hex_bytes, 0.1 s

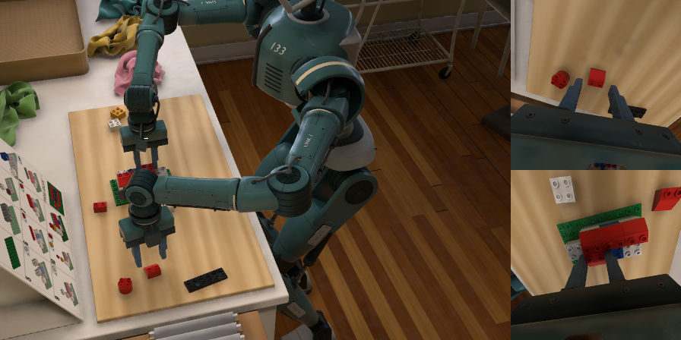R -248 1160 1346, 0 100 1, -95 0 -32, 31. L -204 1168 1041, 0 100 -1, 89 0 45, 47. Base. Camera 2035, 2 66 75, 100 -3 0

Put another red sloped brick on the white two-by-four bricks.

802802805800800800D6780080080080080080093A800800800
